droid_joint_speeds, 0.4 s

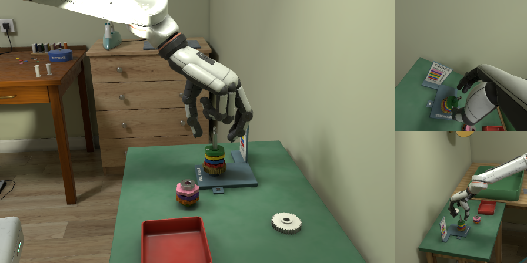R joints -18 3 103 -51 59 47, 635 103 123, 2 -1 -100, 89 -45 2, 57, tips 22 27 177, 34 106 178, 9 106 179, -14 57 94, -30 56 84. Torso joints 321. Base. Camera 393 -658 454, 24 89 -39, 97 -26 -1

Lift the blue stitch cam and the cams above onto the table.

[0.00, 0.09, 0.20, -0.09, -0.28, 0.34, 0.58, 0.000, 0.000, 0.000, 0.000, 0.000, 0.000, 0.000, 0.000, 0.000, 0.000, 0.000, 0.000, 0.000, 0.000, 0.000, 0.000, 0.000, 0.000, 0.000]
